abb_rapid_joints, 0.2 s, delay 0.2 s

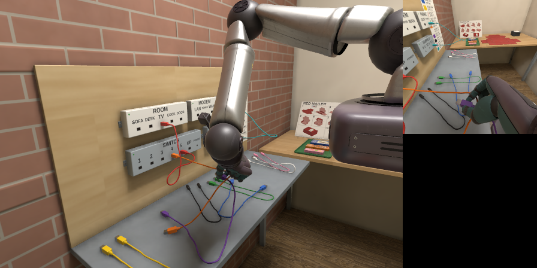R joints 6 75 41 116 78 -91 49, 435 32 993, 59 -18 -78, -29 -96 0, 1, tips 17 36 125, 16 59 126, 6 45 62, -10 43 56, -22 42 51. Torso joints 908. Base. Camera 80 568 1278, 61 -76 -24, -79 -62 -4
MoveAbsJ [6.0,74.6,41.3,116.0,78.0,-90.7,49.0], vmax, fine, tool0;
g_MoveTo 0.9;
Set_thumb [16.7,36.1,124.5];
Set_index [15.6,59.2,125.8];
Set_middle [6.5,44.7,62.5];
Set_ring [-10.0,42.8,56.0];
Set_little [-21.9,41.8,51.1];
Set_torso [907.9];
Set_base [0.0,0.0,0.0];

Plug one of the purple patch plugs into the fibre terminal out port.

MoveAbsJ [22.9,57.1,41.1,131.6,71.3,-83.2,41.7], vmax, fine, tool0;
g_MoveTo 0.0;
Set_thumb [17.6,56.1,117.5];
Set_index [19.6,38.4,117.8];
Set_middle [6.5,44.8,62.4];
Set_ring [-10.2,43.1,55.8];
Set_little [-21.9,41.8,50.1];
Set_base [0.0,-0.2,0.0];
